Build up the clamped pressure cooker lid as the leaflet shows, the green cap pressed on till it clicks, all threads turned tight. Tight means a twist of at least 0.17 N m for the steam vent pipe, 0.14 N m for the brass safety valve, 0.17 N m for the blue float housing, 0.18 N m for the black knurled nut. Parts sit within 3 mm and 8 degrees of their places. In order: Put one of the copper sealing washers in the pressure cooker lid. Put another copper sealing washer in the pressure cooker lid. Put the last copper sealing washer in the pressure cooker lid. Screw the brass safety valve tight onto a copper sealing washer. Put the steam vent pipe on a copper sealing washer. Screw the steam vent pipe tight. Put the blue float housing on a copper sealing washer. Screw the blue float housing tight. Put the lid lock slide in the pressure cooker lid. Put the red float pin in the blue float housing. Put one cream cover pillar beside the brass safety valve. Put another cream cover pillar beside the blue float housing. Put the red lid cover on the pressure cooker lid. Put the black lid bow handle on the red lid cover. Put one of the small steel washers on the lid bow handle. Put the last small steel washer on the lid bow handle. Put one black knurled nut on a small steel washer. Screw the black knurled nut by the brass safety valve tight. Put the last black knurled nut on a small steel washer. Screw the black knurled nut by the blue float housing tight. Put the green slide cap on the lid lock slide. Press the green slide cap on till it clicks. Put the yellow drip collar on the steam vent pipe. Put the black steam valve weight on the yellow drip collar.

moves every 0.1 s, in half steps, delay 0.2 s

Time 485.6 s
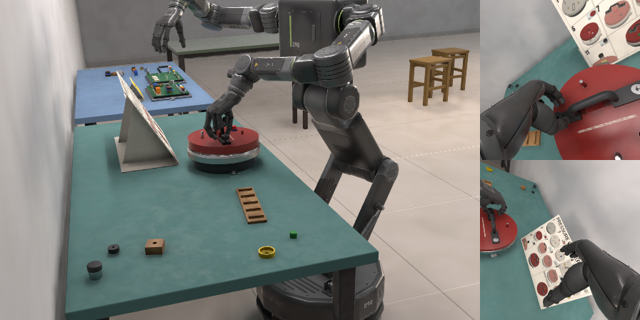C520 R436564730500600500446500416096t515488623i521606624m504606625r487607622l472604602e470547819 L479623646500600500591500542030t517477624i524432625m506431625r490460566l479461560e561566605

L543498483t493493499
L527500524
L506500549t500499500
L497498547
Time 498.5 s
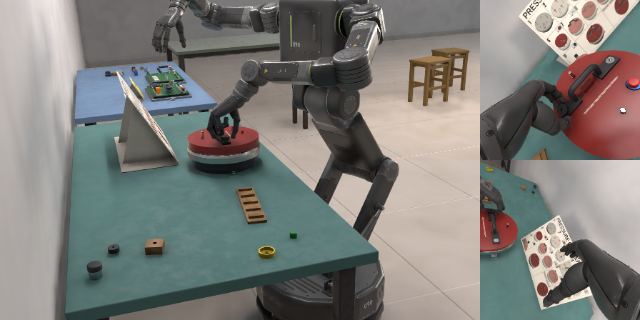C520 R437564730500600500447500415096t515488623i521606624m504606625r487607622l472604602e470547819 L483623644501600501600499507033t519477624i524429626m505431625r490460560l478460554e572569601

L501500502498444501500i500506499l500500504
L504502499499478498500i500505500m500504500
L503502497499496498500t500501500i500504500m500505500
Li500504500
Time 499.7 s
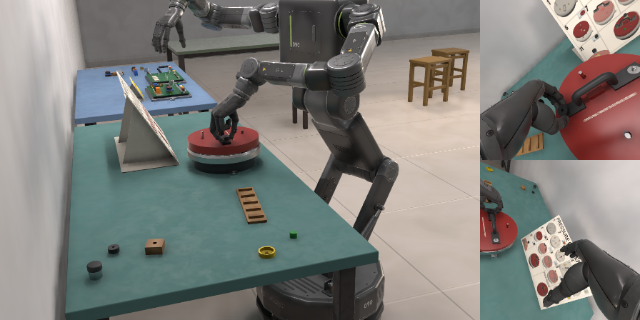C520 R437564730500600500447500415096t515488623i521606624m504606625r487607622l472604602e470547819 L482624644501600499598499520018t517472624i524437625m506441624r490460565l479461559e571571603

L502496506501562502500t494470487m500510494r500500497
L502496506503532500500t491471487i497522491m501509495r500500497l500500498
Lt488471487i498523491r500500497l500500498
hold
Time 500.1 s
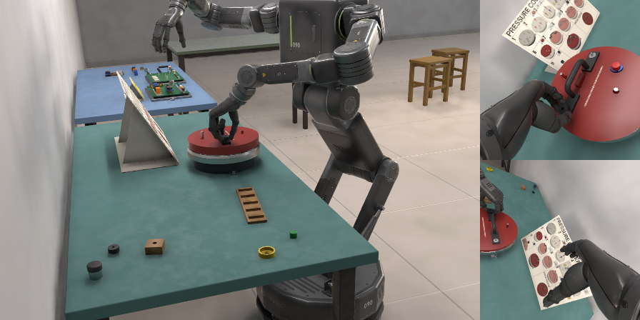C520 R436564730500600500447500415096t515488623i521606624m504606625r487607622l472604602e470547819 L482624643500600499594500465013t526469623i522436626m505445623r490460561l479461555e573563599

Lt486471487m500508496r500499498l500499498
Lt490479492i498516494m500505497
Lt496494499i499505499m500502499r500500501l500500501
L504494507t500501500i499499500m500499500
Lt500501500i499499500m500499500
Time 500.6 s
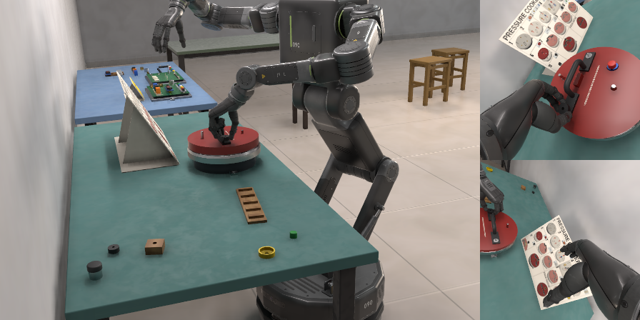C520 R437564730500600500447500415096t515488623i521606624m504606625r487607622l472604602e470547819 L482624643500600500593500462014t526469623i524436626m505445623r490459558l479460552e574563599

L504492507t499501500i500498500m500498500
Lt499502500i500498500m501497500
L504494507t497506500i500495499m501490500r500500501l500500501
Lt492511500i500493499m501483500r500500502l500500502
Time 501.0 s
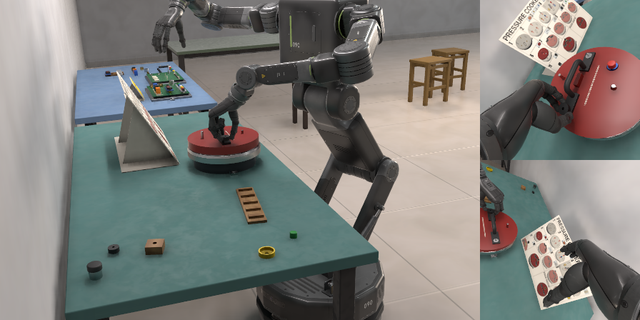C520 R437564730500600500447500415096t515488623i521606624m504606625r487607622l472604602e470547819 L482624643500600500592500462018t527471623i524433626m505444624r490460559l479460554e573563599

Lt491507501m501483501
Lm501492501r500500502l500500502
Lt496500501m500500501r500500502
L503498497r500500502l500500502
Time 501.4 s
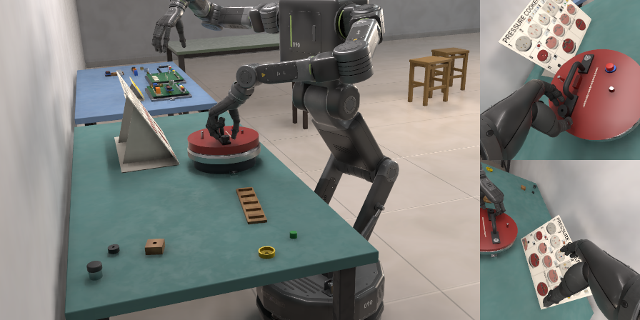C520 R437564730500600500447500416096t515488623i521606624m504606625r487607622l472604602e470547819 L482623645500600500592500461039t519480624i524427625m506426624r490460561l478461556e573562599

L505498496r500500502
Lr500500502l501500502
Lr500500502
hold
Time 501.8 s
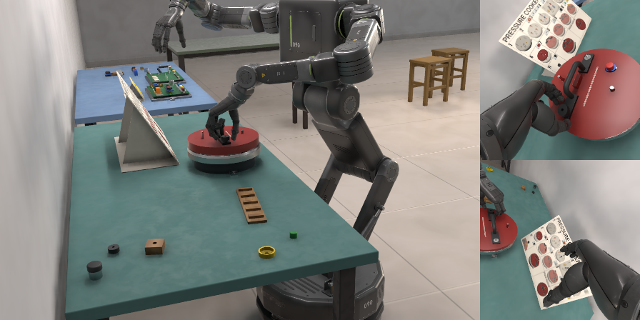C520 R437564730500600500447500415096t515488623i521606624m504606625r487607622l472604602e470547819 L483623644500600500592500461040t516481625i524426625m506426625r490460564l478461558e573562599

Ll500500501
hold
L501486492
L498466481500498500500
L497456456498494501500
L502458429500490500500e524474488
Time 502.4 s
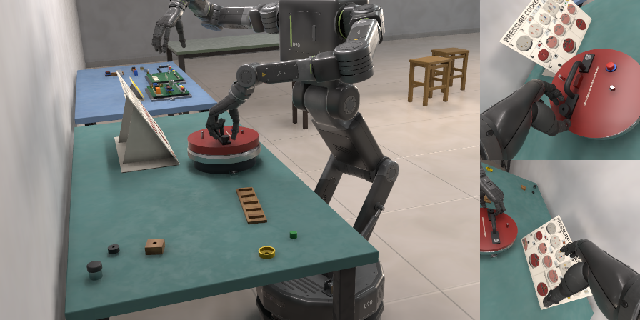C520 R437564730500600500447500415096t515488623i521606624m504606625r487607622l472604602e470547819 L482622643500600500592500461040t516481625i524426625m506426625r491460566l479461560e574562599

L525468417501488502500e550474482
L559476426501488502500
L585494462500488500500
L594506498500488500500
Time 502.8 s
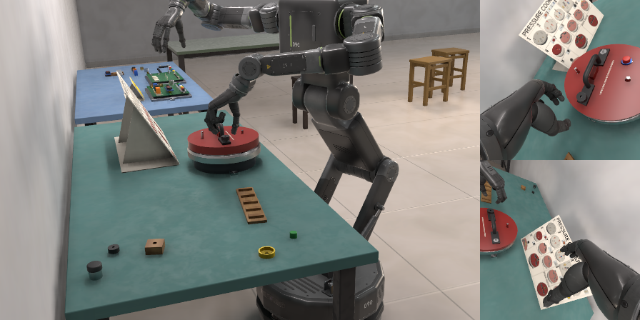C520 R436564730500600500447500416096t515488623i521606624m504606625r487607622l472604602e470547819 L485614630500600500595500468040t516481625i524426625m506426625r491460566l479461560e579557597

L574512515500492500500
L539508512
L508502504
hold
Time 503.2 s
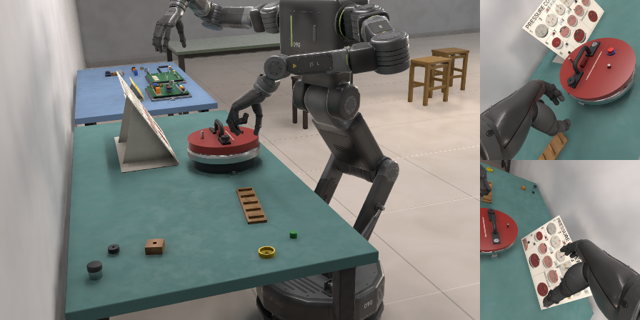C520 R437564730500600500447500415096t515488623i521606624m504606625r487607622l472604602e470547819 L501615628499600500597501474040t516481625i524426625m506426625r491460566l479461560e596557594

hold
hold
hold
hold
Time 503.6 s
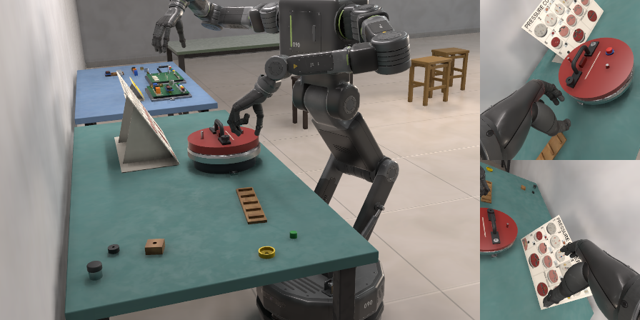C520 R437564730500600500447500415096t515488623i521606624m504606625r487607622l472604602e470547819 L501616629500600500597500474040t516481625i524426625m506426625r491460566l479461560e597557594

L503498500500498500500
hold
hold
hold
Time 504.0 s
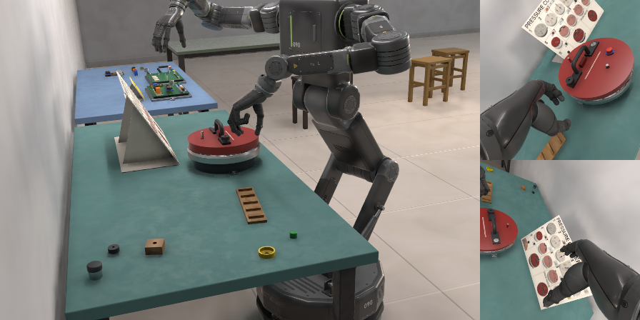C520 R437564730500600500447500415096t515488623i521606624m504606625r487607622l472604602e470547819 L501615629500600500597500475040t516481625i524426625m506426625r491460566l479461560e597557594

B504501496
B513505486
B526509473
B538513461
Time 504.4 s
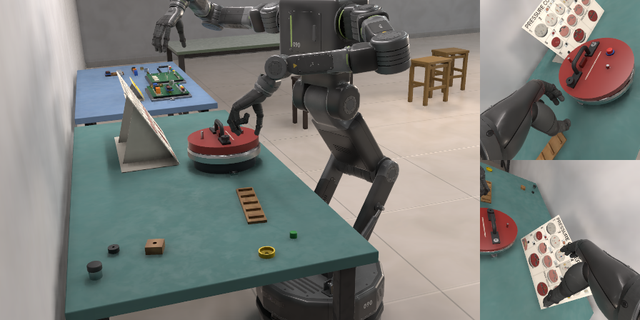C520 R437564731500600500446500416096t515488623i521606624m504606625r487607622l472604602e470547819 L500615629499600500597500474040t516481625i524426625m506426625r491460566l479461560e596557594

L494504490 B549516451
B555518444
B559518439
B558518440
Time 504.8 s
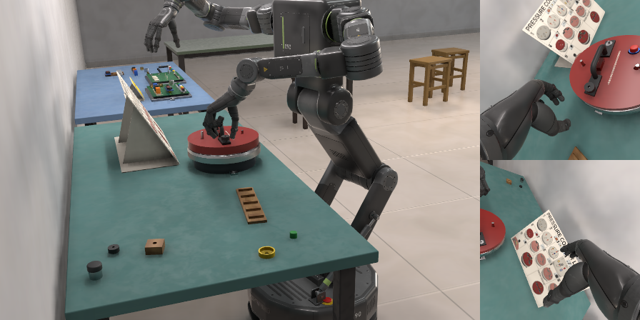C520 R428564731500600500436500423096t515488623i521606624m504606625r487607622l472604602e472547815 L478615622500600500593500463040t516481625i524426625m506426625r491460566l479461560e573557579

B555517444
B549515450
B539513459
B527510471
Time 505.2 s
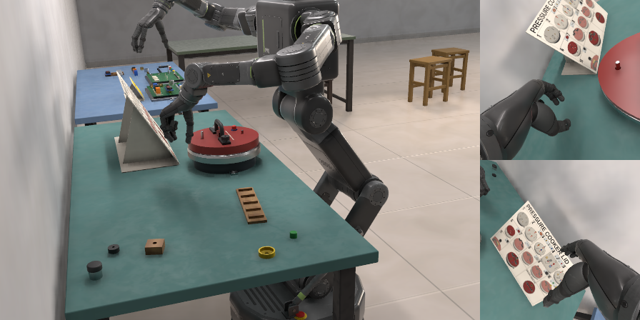C520 R416564734500600500424500435096t515488623i521606624m504606625r487607622l472604602e475547811 L447616619500600500585500447040t516481625i524426625m506426625r491460566l479461560e533557559

B514505485
hold
hold
hold
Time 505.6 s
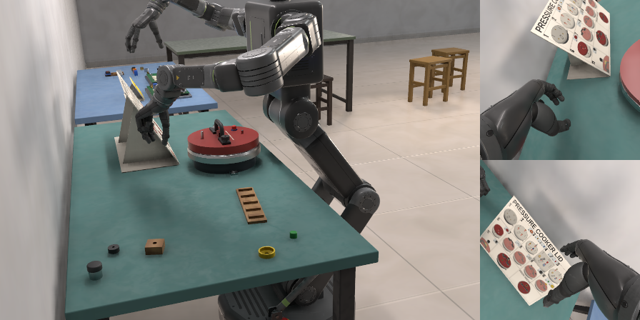C520 R411564736500600500419500441096t515488623i521606624m504606625r487607622l472604602e477546808 L434616619500600500581500441040t516481625i524426625m506426625r491460566l479461560e511557552

hold
hold
hold
hold
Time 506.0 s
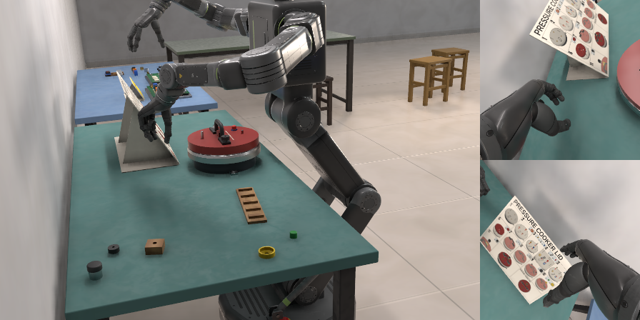C520 R412564738500600500419500441096t515488623i521606624m504606625r487607622l472604602e476547808 L435615620500600500581500441040t516481625i524426625m506426625r491460566l479461560e511557552

hold
L502496497
L499488474500494500500
L493482448500486500500
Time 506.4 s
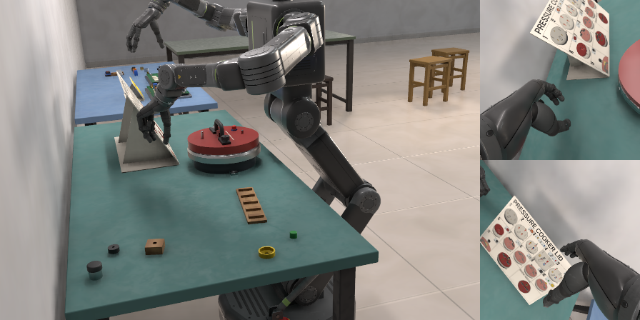C520 R412564737500600500419500441096t515488623i521606624m504606625r487607622l472604602e476547808 L434615619500600500581500441040t516481625i524426625m506426625r491460566l479461560e511557552

L490482416500478500500
L487490396500474500500
L485498384500470500500
L484504381500470500500
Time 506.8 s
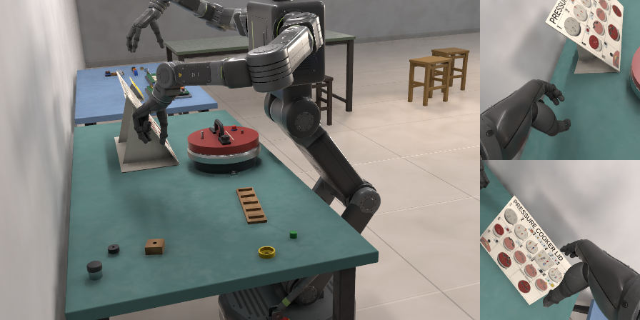C520 R412564737500600500419500441096t515488623i521606624m504606625r487607622l472604602e476547808 L433613607500600500587500450040t516481625i524426625m506426625r491460566l479461560e516555550

L483506380500470500500e530494492
L483510380500470500500e525492493
L484512378500468500500
L484516381500470500500
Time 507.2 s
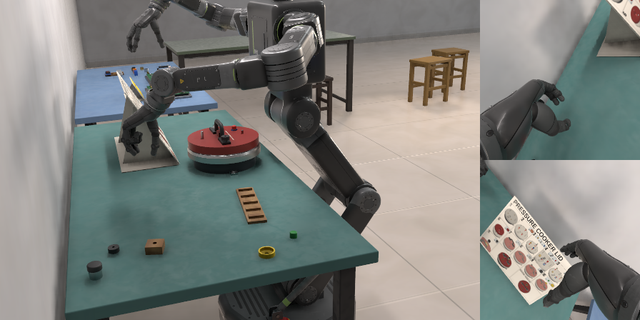C520 R412564737500600500419500441096t515488623i521606624m504606625r487607622l472604602e476547808 L429614584500600501595500469040t516481625i524426625m506426625r491460566l479461560e523554548

L485518384497470501500
L485520384497470501500
L483524383497470501500
L482528385500470500500
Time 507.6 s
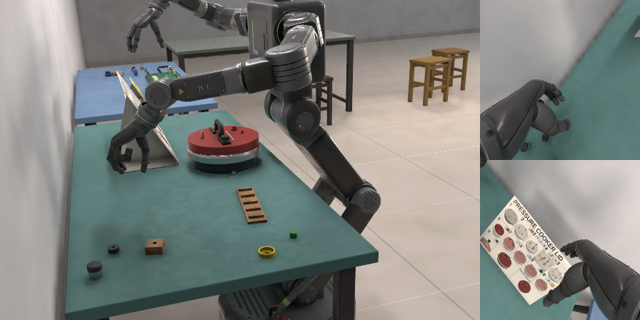C520 R412564737500600500419500441096t515488623i521606624m504606625r487607622l472604602e476547808 L426617560500600500600500491040t516481625i524426625m506426625r491460566l479461560e526554547

L483536387500470500500e472512509
L485542393499470502500e464516512
L486550398497472501500e456524517
L487560413497476501500
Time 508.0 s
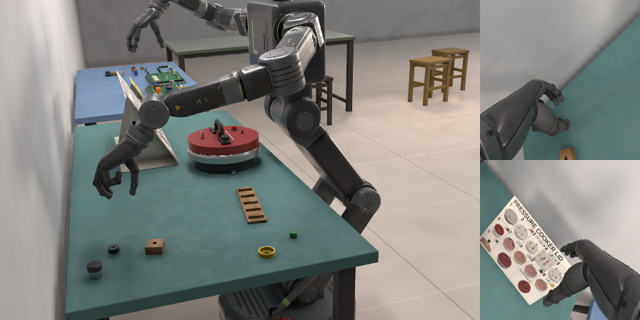C520 R412564737500600500419500441096t515488623i521606624m504606625r487607622l472604602e476547808 L422624536500600501599500511040t516481625i524426625m506426625r491460566l479461560e522557549

L490566440497480501500
L495564465499486502500
L499540486500492500500
L500514496
